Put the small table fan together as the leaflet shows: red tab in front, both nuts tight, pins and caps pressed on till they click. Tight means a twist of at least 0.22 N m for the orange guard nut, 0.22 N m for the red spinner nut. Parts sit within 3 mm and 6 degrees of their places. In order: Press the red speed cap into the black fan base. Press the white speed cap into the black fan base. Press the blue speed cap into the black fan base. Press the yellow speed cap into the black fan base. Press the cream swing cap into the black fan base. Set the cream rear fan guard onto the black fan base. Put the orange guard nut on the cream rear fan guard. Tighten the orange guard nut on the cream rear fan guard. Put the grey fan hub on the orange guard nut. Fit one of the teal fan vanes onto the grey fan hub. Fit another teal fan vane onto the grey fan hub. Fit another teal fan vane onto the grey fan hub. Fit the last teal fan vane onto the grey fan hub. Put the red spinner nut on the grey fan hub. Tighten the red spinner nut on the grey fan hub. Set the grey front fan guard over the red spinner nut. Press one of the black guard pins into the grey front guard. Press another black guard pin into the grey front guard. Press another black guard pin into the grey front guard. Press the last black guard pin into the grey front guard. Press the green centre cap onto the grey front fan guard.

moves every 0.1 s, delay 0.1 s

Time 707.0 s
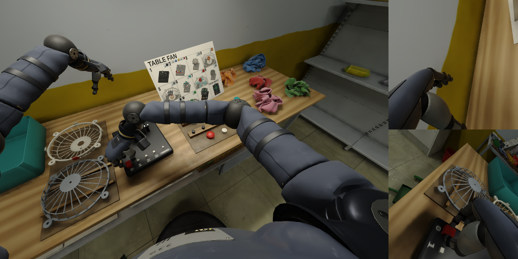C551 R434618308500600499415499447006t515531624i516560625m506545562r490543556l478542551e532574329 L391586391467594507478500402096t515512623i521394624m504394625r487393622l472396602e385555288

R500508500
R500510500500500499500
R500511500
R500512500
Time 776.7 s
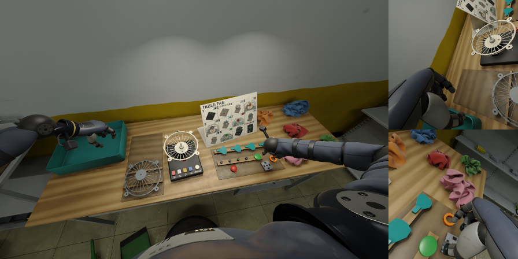C551 R611672349498599513598500517026t515518624i515575625m506544574r490541566l479539560e623574287 L400622336493600505442500418026t515481624i515424625m506456574r490460566l479461560e361566241

R537519503489516499500
R519524501494508500500
R506516500
R501505499500501499500 L500500499
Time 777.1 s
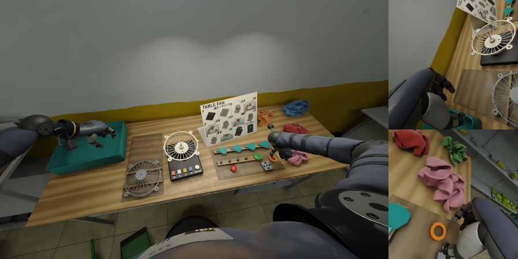C551 R624681349499600500600501497026t515518624i515575625m506544574r490541566l479539560e618579293 L400623336493600505442500418026t515481624i515424625m506456574r490460566l479461560e361566241

hold
hold
hold
Rt500497501i501504501m500500505
Rt500488501i501514501m499503521
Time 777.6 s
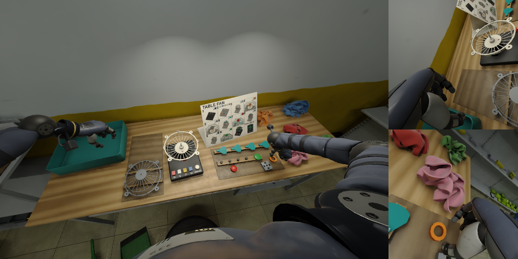C551 R624681349500600500600500496026t515518624i515575625m506544574r490541566l479539560e618580293 L400623336493600505442500418026t515481624i515424625m506456574r490460566l479461560e361566241

R500500500t500477501i505521501m498525543
Rt500474498i506525498m499549544
Rt500481497i506517498m501558529
Ri505510498m502536510
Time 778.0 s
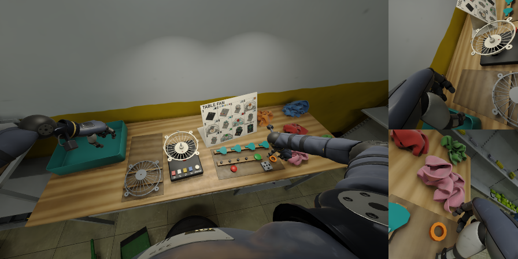C551 R624681349500600500600500497068t515497626i519596626m504564616r490541566l479539560e618580293 L400623336493600505442500418026t515481624i515424625m506456574r490460566l479461560e361566241

Rt500496499m501520501
hold
hold
hold
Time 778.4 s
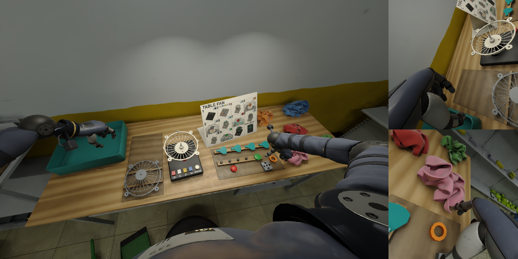C551 R624681349500600500600500497096t515488623i524606624m506604626r490541566l479539560e618580293 L400623336493600505442500418026t515481624i515424625m506456574r490460566l479461560e361566241

Rt500505501i500492501m500495500
Rt500512501i500485501m500488500
Rt500512501i500485501
Rt500513500i500488500m500488500
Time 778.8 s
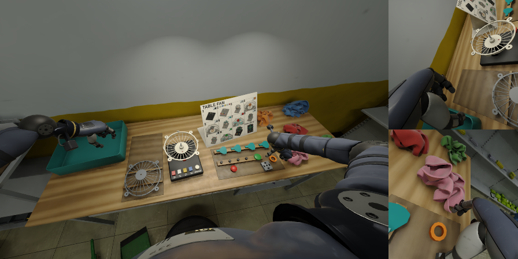C551 R624681349500600500600500497081t515498624i524592625m506596625r490541566l479539560e618580293 L400623336493600505442500418026t515481624i515424625m506456574r490460566l479461560e361566241

Rt500511500i500495500m500489500
Rt500506500i500495500m500495500
Rt500504500m500495500
Rt500508500i500495500l500500499
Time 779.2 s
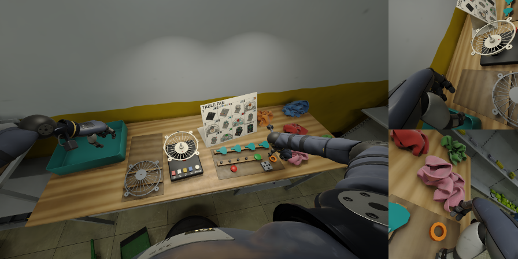C551 R624681349500600500600500497064t515507624i524586625m506587625r490541566l479539560e618580293 L400623336493600505442500418026t515481624i515424625m506456574r490460566l479461560e361566241

R501502501500499500500t500501500i500499500m501500500l500501500
R502509503500497500500m501499500l500501500
R503517504500496500500t500497500l500500501
R504521504500497500500i500501500m500499500
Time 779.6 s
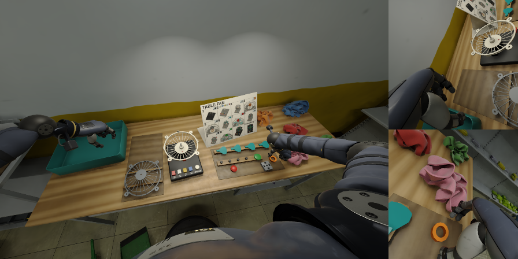C551 R625684350500600500600500499061t515509624i524584625m507586625r490541566l479540559e617581294 L400623336493600505442500418026t515481624i515424625m506456574r490460566l479461560e361566241

R503520503500498500500
R501518502
R500515500
R499508500
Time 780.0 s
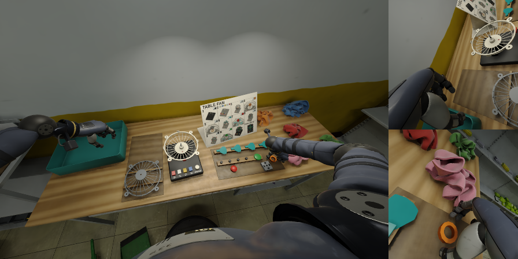C551 R626693351500600500600500502061t515509624i524585625m507585625r490541566l479539560e613587295 L400623336493600505442500418026t515481624i515424625m506456574r490460566l479461560e361566241

R500502500
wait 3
Rt500501500i500499500m500499500
Rt500510500i500491500m500491500
Rt500512500i500488500m500488500
